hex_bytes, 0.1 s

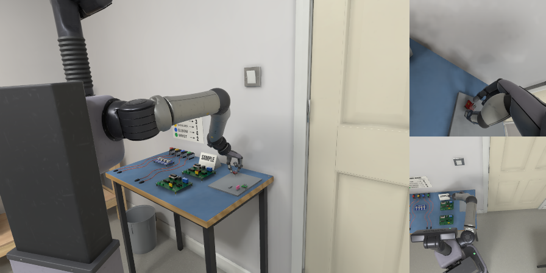R 111 466 1120, 0 100 0, 95 0 31, 11, tips 13 22 104, 12 55 105, 5 36 63, -8 34 56. Base. Camera 495, -2 25 97, 100 7 0

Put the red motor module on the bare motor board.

800800800800800800E7D7FF8288008107CE800800800800800800800800800800
